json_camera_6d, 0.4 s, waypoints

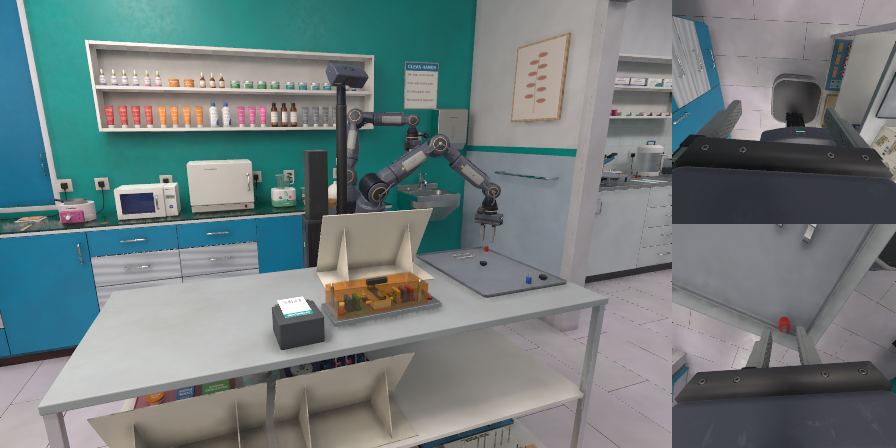R 695 68 1707, 1 97 23, -74 -14 65, 32. L 419 -342 2057, 1 97 23, 26 22 -94, 110. Base. Camera 537, -1 -97 -23
{"right": {"position": [0.695, 0.068, 1.707], "rotation": [-0.671, 0.179, -0.720, -0.742, -0.145, 0.655], "gripper": 0.032}, "left": {"position": [0.419, -0.342, 2.057], "rotation": [0.965, -0.072, 0.251, 0.261, 0.222, -0.939], "gripper": 0.110}, "base": [0.000, 0.000, 0.000]}

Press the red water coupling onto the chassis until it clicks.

{"right": {"position": [0.697, 0.102, 1.716], "rotation": [-0.671, 0.176, -0.721, -0.742, -0.138, 0.656], "gripper": 0.028}, "left": {"position": [0.419, -0.341, 2.057], "rotation": [0.965, -0.073, 0.251, 0.261, 0.221, -0.940], "gripper": 0.110}, "base": [0.000, 0.000, 0.000]}
